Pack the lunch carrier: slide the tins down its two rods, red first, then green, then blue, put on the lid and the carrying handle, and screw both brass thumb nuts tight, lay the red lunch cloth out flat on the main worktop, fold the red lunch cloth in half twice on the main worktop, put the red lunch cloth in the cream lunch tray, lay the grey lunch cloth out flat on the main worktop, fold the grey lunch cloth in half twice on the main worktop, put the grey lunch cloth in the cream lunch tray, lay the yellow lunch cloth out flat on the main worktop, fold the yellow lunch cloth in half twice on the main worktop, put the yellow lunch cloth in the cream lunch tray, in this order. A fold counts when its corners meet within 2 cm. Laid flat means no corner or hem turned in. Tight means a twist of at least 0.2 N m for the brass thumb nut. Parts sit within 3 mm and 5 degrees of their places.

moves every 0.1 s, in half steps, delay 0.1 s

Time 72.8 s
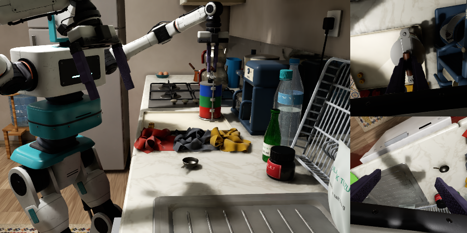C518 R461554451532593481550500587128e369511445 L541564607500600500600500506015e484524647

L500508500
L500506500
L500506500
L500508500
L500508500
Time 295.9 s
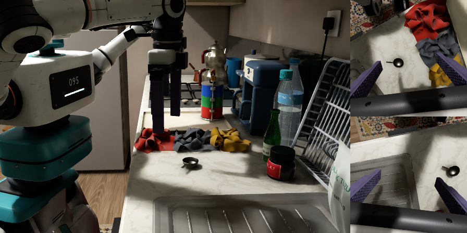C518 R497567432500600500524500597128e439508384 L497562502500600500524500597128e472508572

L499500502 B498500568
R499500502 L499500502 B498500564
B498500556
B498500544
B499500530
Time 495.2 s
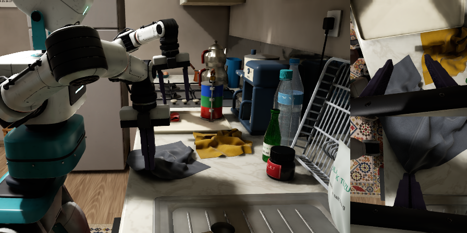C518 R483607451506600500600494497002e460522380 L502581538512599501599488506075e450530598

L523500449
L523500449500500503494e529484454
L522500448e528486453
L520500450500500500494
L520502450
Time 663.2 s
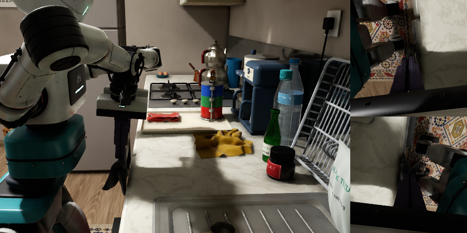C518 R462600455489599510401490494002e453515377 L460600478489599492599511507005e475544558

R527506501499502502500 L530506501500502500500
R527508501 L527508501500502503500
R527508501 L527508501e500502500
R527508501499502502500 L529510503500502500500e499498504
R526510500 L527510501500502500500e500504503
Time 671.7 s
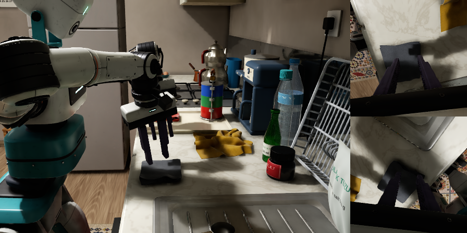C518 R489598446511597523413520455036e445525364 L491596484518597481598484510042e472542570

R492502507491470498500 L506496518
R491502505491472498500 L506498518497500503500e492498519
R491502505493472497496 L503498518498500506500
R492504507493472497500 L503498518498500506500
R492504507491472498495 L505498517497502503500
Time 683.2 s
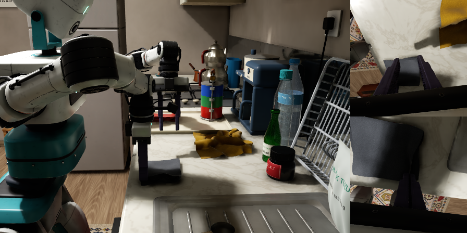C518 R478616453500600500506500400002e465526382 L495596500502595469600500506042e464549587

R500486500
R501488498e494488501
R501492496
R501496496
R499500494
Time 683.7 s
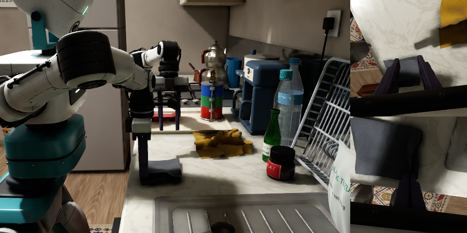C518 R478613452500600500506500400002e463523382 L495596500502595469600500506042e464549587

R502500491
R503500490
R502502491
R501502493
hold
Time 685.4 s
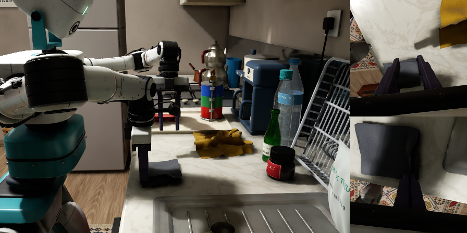C518 R479614449499598519506519402002e455531369 L495596500502595469600500506042e464549587

R501502498519500502500
R500502500518500500500
R500502500518500500500
R500502500520500501500
R501502498516500503500
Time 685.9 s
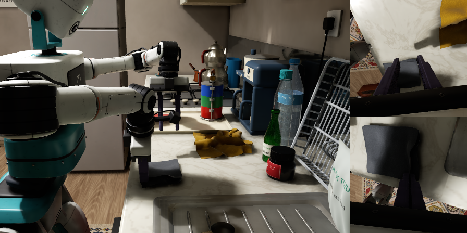C518 R479614449498593536506536407002e446539360 L495596500502595469600500506042e464549587

R501502498510500500500
hold
hold
R500500500500500500510
R500500497502500501516
R499500494
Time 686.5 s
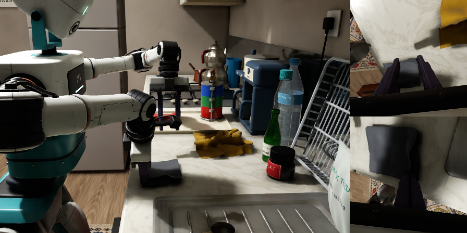C518 R479615449498591542506542409002e442542357 L495596500502595469600500506042e464549587

R501500493500500500518
R501500493
hold
hold
hold
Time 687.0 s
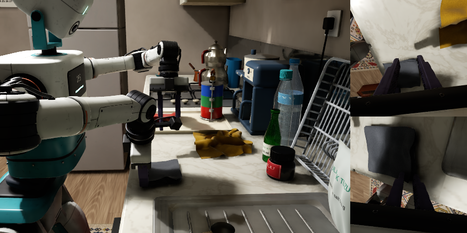C518 R479615447498591542505542410020e441543356 L495596500502595469600500506042e464549587

hold
R500500500497500500500
R500500500496500499500
R501500498491500498500
R500502497487500500500
R498502499484500500500
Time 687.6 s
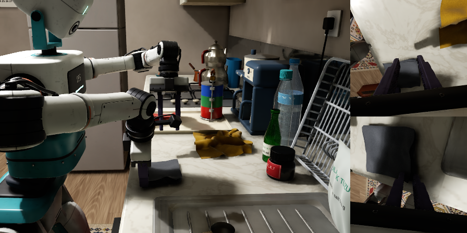C518 R479615447498593537506538407020e442542357 L495596500502595469600500506042e464549587

R500500497483500499500
R500500497483500499500e525472523
R498502496483500499500
R498502496483500499500
R500502497484500500500
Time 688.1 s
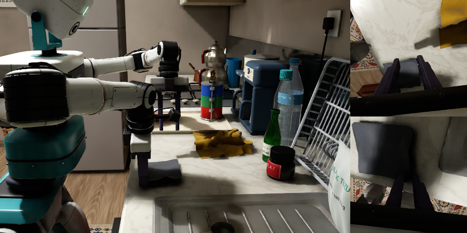C518 R479615446499598522506522403020e449535363 L495596500502595469600500506042e464550587

R500502497484500500500
R501502496484500497500
R499504494484500497500
R499506494484500500500
R499506494487500500500
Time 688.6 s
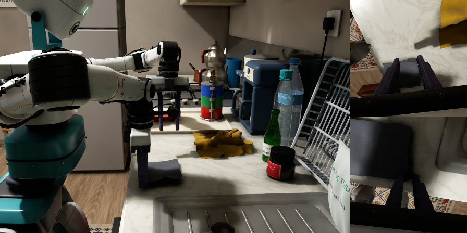C518 R479616445500600507506507400020e456530370 L495596500502595469600500506042e464550587

R500506497490500500500
R498504499493500499500
hold
hold
hold
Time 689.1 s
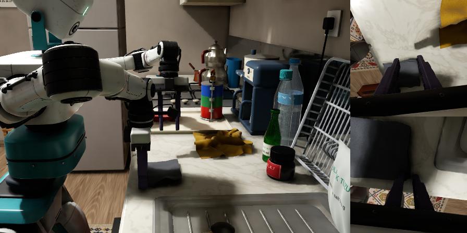C518 R479617445500600500506500400020e459528375 L495596500502595469600500506042e464550587

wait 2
R501492498
R500484497
R498476496
R499470494502498501510
R501468493503498503500
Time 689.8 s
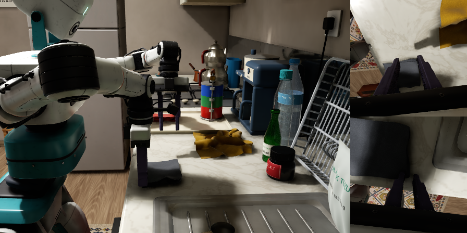C518 R478614444500600500506500400020e458527374 L495596500502595469600500506042e464550587

R499468492504500501519
R496468492507500501500
R498468490507500501508e472498474
R497468487507500501500e472498477
R494470488507500501509e472502477
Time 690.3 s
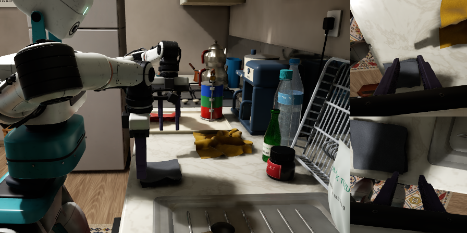C518 R478605442500600506507506400047e452527368 L495596500502595469600500506042e464550587

R494470488507500501500
R496472486507500501504
R497476487506500502500
R496484492504500501500
R498492496
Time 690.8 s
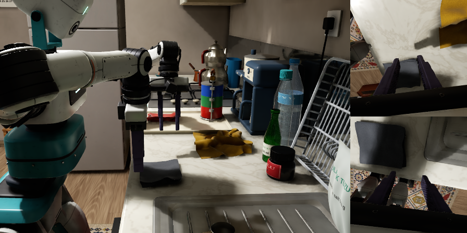C518 R477597438499599513506513401060e444529362 L495596500502595469600500506042e464549587

hold
hold
R504496495500506503500 L502502491502500501500
R507492488500512503497 L504502480504500501500
R512490479502516501500 L506504467507500501500
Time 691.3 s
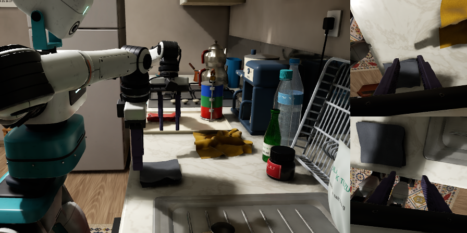C518 R477595437499599514505514401060e443529361 L496596500501595470600501506042e465549587

R514488473500520503500 L507506459509500502500
R514488473502522504500 L508508458509500502500
R515488476502522504496 L507508459509500502500
R516488477502524504500 L506510461509500502500
R516488480500524503500 L507510462509500502500e516488449
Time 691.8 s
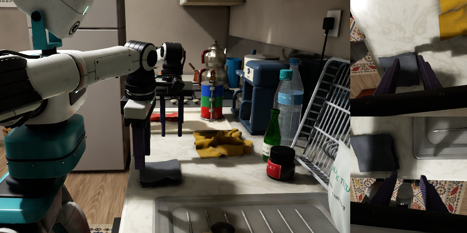C518 R481592431498599516486515402053e439531358 L498598489499597477600502506042e471547573

R515490481500522503500 L508510465509500502500e512488453
R514492483502522504496 L506510467507502501500
R514496486502524504500 L505512468507502501500
R516496487501526506500 L504512470509500502500
R514496489501526506500 L504512473509500502500
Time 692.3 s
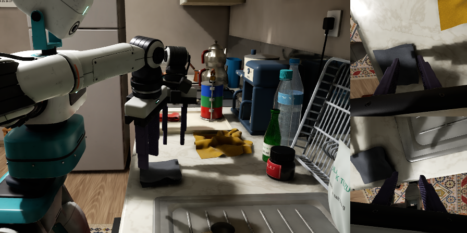C518 R485590426499598518464516408049e437532357 L499601480497599485600504505042e475545559

R514498489502526504496e496492502 L503514474506500502500
R514498489502526504500e496492502 L503516474506500502500
R513496490501526506500e500498500 L503516477507500501500
R512498492501526506500 L503516477507500501500
R513498493501526506496 L503518477506500502500
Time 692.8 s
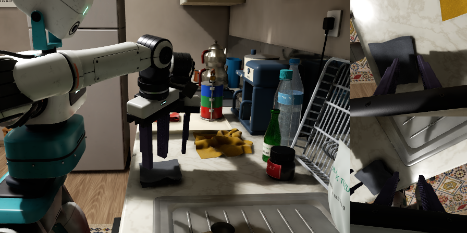C518 R489589423498598519441514420045e437531357 L500605472495600493600506506042e476546547

R513498493501526506500 L504520480506500502500
R513500493502526504500 L503520484507500501500
R511500496500520503500 L503516487506500499500
R508500499500514503500 L500510490503500500500
R504500501500508500500 L501506496
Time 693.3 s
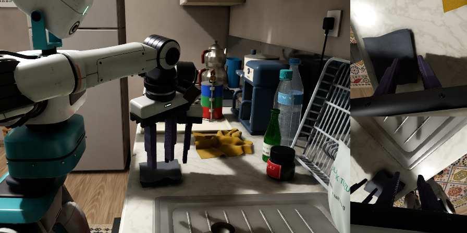C518 R492589421498598521424512436041e438531358 L501610467493600499600507506042e476547537

hold
R500498500500500500500 L500500500500500500500
hold
R500500500
hold
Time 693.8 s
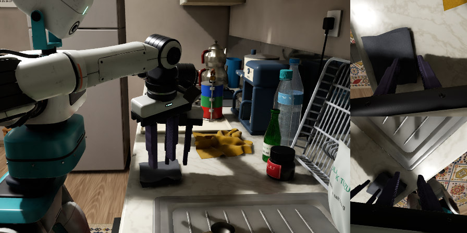C518 R493588421498598521421512439041e438531358 L501611467493600499600507506042e476548536

L500502500
L500506500
L497512500
L497516500
L498518499
L498516499
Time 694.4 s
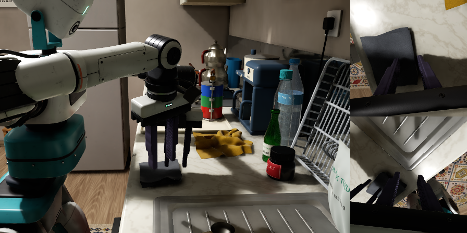C518 R493589421498598521422511439041e438531358 L501613467493600499600507506042e476549536

L498512499
L500510500
hold
hold
hold
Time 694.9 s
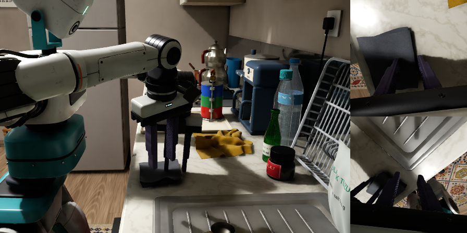C518 R493589421498598521422511439041e438531358 L500616467493600500600507506042e476551536

L499502502
L499504502
L500508500
L498508499
L498508499
L500508500
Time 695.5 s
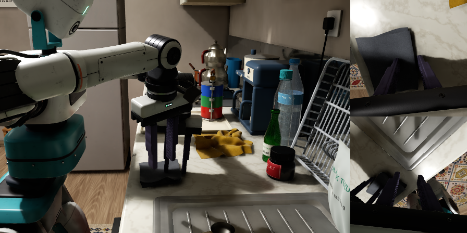C518 R493589421498598521422511439041e438531358 L500617467493600499600507506042e476551537

L500508500500500500495
L500510500
hold
hold
hold
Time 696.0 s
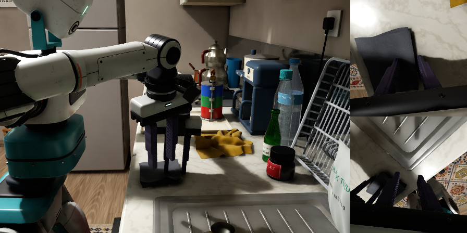C518 R493588421498598521422512439041e438531358 L500618467493600499600507506037e476552537

hold
L500508500500500500495
hold
L500506500500500500497
L500508500
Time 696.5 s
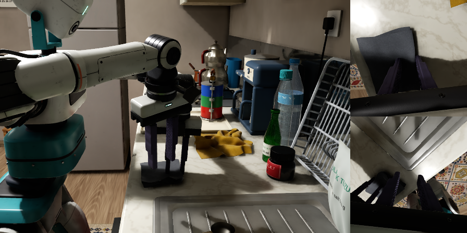C518 R493589421498598521422512439041e438531358 L500618467493600499600507506030e476552537

L502508501500500500497
hold
hold
hold
L502510501501500498494
hold
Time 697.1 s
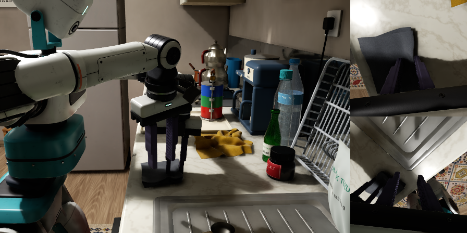C518 R493588421498598521422512439041e438531358 L500618467493600499600508506027e476552537

L502508501
hold
L502508501500500500494
hold
hold
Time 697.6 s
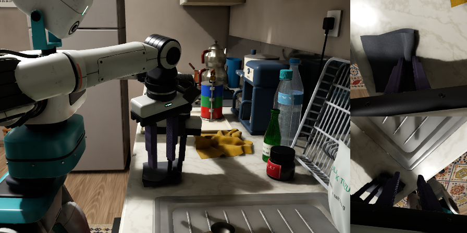C518 R493588421498598521422512439041e438531358 L500618467493600499600507506018e476552537

hold
L502508501501500498494
hold
hold
L502506501
hold
hold
L500506500500500500494
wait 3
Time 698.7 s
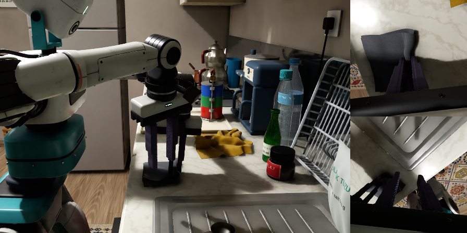C518 R493588421498598521422512439041e438531358 L500618467493600499600507506014e476552537

hold
hold
L500506500500500500494
L500506500500500500494
hold
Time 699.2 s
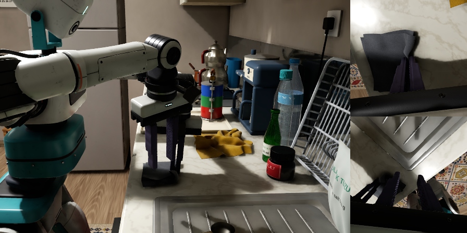C518 R493588421498598521422512439041e438531358 L500618467493600499600507506005e476552537

hold
hold
L500506500500500500490
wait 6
L497498500
L497490500501500498500
L498478499
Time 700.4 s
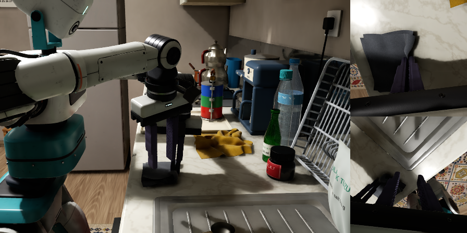C518 R493589421498598521422512439041e438531358 L500618467493600499600507506004e476552537

L498466499501500498500
L494462501
L494464501501500498500
L494464501
L494464501501500498500
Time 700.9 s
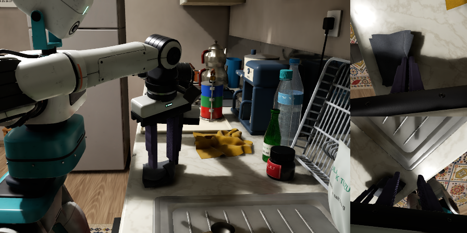C518 R493588421498598521422511439041e438531358 L499609467495600500600505506004e476547537

L492464501500500497500
L489466501500500497500
L490466502501500496500
L489466501
L487464503501500498500e495476506
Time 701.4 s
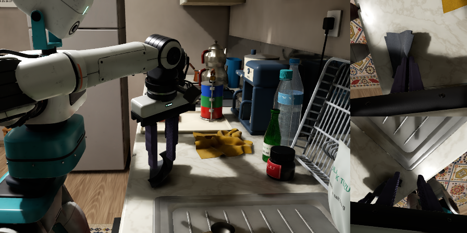C518 R493588421498598521422511439041e438531358 L497599467498600500600502506004e476542538

L492466504500500497500e495472506
L493466505500504497500
L495466506500508500500
L497468510500510500500
L499468514500512500500
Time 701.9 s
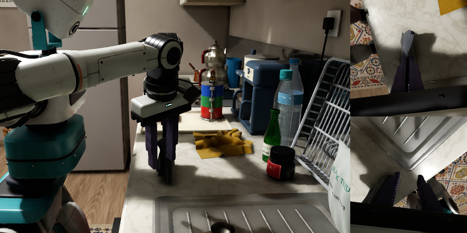C518 R493588421498598521422512439041e438531358 L494590468500600500600500503004e475536539

L499468520500514500500
L499470520500514500500e495476516
L500476518500512500500e493472515
L500482513502510501500e492476509
L499492507
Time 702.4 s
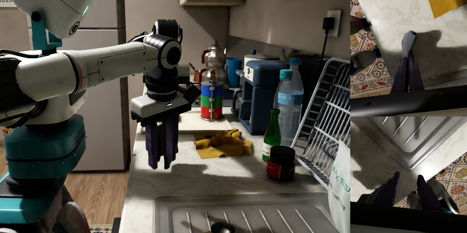C518 R493588421498598521422512439041e438531358 L494582473500600500600500491003e473531543

hold
hold
L500500500
hold
hold
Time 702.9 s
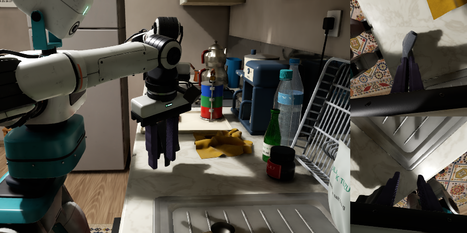C518 R493589421498598521422511439041e438531358 L494581474500600501599501489003e473529543

hold
hold
hold
hold
hold
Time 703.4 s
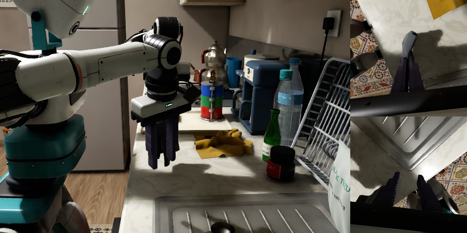C518 R493589421498598521422511439041e438531358 L494580474500600501599501489003e473529543

hold
hold
hold
hold
hold
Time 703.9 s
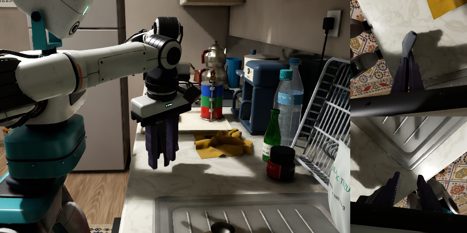C518 R493589421498598521422511439041e438531358 L494580474500600501599501489003e473529543

hold
hold
hold
hold
R500498503500502500500 L501498511498504499500
R502498507502504501500 L500496526498510499500
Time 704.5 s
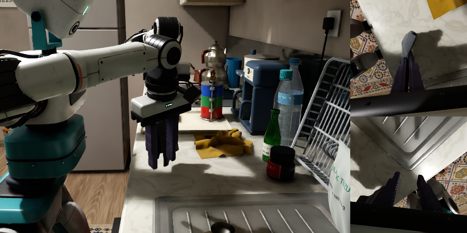C518 R493589421498598521421511439041e438531358 L494580474500600501599500488003e473529543

R504496511502506501500 L500494541500516500500
R504494514502506501500 L502494551502520501500
R505494517502508501500 L503494554500522500500e492490551
R506496518502508501500 L501494555500522500500e487480551
R508496519502508501500 L501492555500522500500e487488551
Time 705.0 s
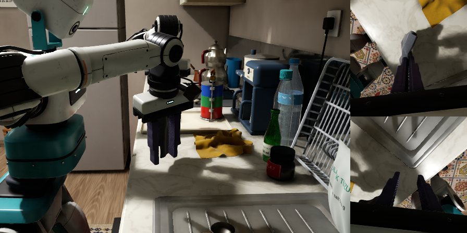C518 R494587425498598522418511445041e440530359 L495579486501600500596499472003e472529554

R506496521502508501500 L503494557500522500500e489500548
R508496522502506501500 L504496555500522500500e491504546
R508496522502506501500 L504496555502522501500e486498546
R507496523502508501500 L504496555502522501500e481490546
R507498523502508501500 L504498555500522500500e480492543
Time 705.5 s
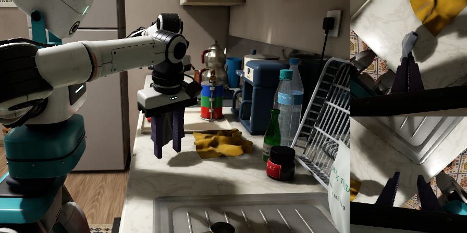C518 R496586431499597523414511450041e443527362 L496578502500600500588500452003e469528568

R509500528502508501500 L504498555500522500500
R509500528502510504500 L504500555502522501500
R510500529502510504500 L506500556503522500500
R510500532502510501500 L507500555503522500500e479498535
R509500536502510501500e518482522 L507500555504522501500e475488534
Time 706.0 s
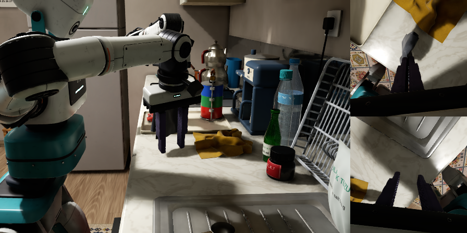C518 R498586438498597525409509458041e448525366 L497577517501600500576500435003e464529580

R511500537500510503500 L507498555503522503500e476492532
R513498539502510501500 L509500556502522501500
R511500540503510503500 L509500556503522500500
R511500540503510503500 L509500556503522500500e479500529
R513500541500508503500 L510500554503522500500e474492528
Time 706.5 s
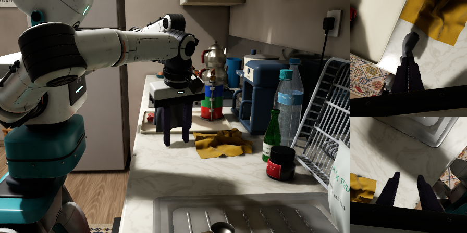C518 R501586449498597526406507467041e453521373 L499577532500600503560502420003e458529589

R512500543500508503500 L510500554503520500500e477496525
R512500543502510501500 L510500554503520500500e481504523
R514500540503510503500 L511498553502522501500
R513500539503510503500 L511500553503522503500
R513500539502510501500 L512502551504520501500
